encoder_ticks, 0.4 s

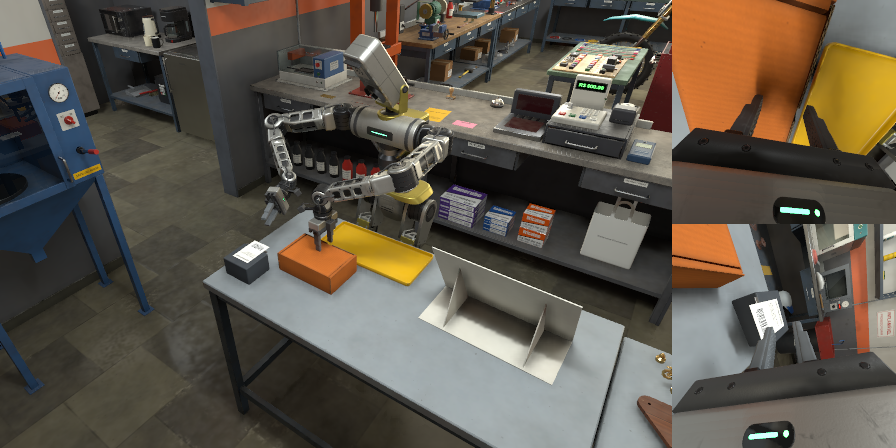R joints 76 60 -110 112 -22 -38 26, 547 -203 953, 90 29 -32, 34 -2 94, 25. L joints 90 10 -110 79 94 -70 -19, 462 7 887, 0 0 -100, -100 -3 0, 58. Torso joints 445. Base. Camera 1460 919 1883, -63 -54 -56, -64 77 -3
2914,2729,799,3326,1792,1613,2339,25,3071,2157,796,2950,3116,1249,1831,58,445,0,0,2048

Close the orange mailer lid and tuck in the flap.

2956,2731,772,3310,1822,1646,2254,25,3068,2157,795,2946,3115,1249,1830,57,445,0,0,2048
